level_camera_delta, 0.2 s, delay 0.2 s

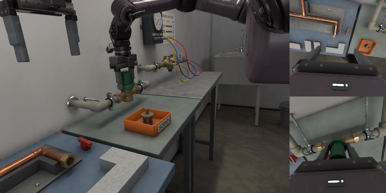R -88 165 740, 0 100 0, 64 -1 77, 57. L -186 7 379, 0 100 0, 43 0 90, 110. Base. Camera 278, -2 28 96, 100 7 0

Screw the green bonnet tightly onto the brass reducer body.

R499501499500511500515 L500500500 B500500500
